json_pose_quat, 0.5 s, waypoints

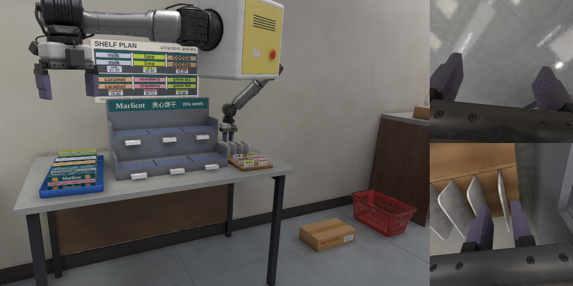R 333 -418 117, 0 0 -100, 47 88 0, 26. L 48 622 464, 0 0 -100, 0 -100 0, 94. Base. Camera -615 951 529, 59 -77 -25, -79 -61 3
{"right": {"position": [0.333, -0.418, 0.117], "rotation": [0.001, -0.241, -0.971, 0.002], "gripper": 0.026}, "left": {"position": [0.048, 0.622, 0.464], "rotation": [0.000, 1.000, 0.000, 0.000], "gripper": 0.094}, "base": [0.000, 0.000, 0.000]}

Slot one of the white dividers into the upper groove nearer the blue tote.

{"right": {"position": [0.336, -0.418, 0.070]}, "left": {"position": [0.048, 0.623, 0.464]}}
